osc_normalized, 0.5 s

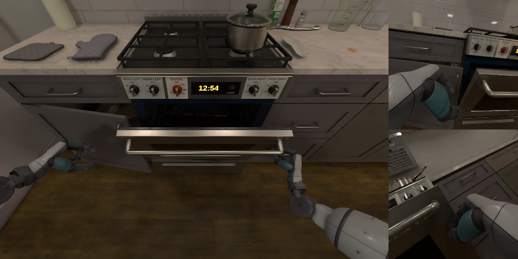R 666 -374 610, 80 58 -15, 58 -69 43, 0, tips 21 48 153, 26 63 153, 9 55 85. L 576 417 685, 30 -61 -73, -95 -19 -23, 23, tips 21 -28 153, 22 -88 155, 9 -54 93. Base. Head 0 49. Camera 259 -1 1215, 66 0 -75, 0 -100 0

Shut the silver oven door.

[0.536, 0.008, 0.169, -0.166, 0.017, -0.152, 1.00, 0.000, -0.007, 0.000, 0.005, 0.007, 0.003, 0.000, 0.000, 0.000, 0.000, 0.000, 0.000, 0.000, 0.000, 0.000, 0.62, 0.000, 0.000, 0.000, 0.000, 0.000, 0.000, 0.000, 0.000, 0.000, 0.002, 0.000, 0.001, 0.000, 0.000]
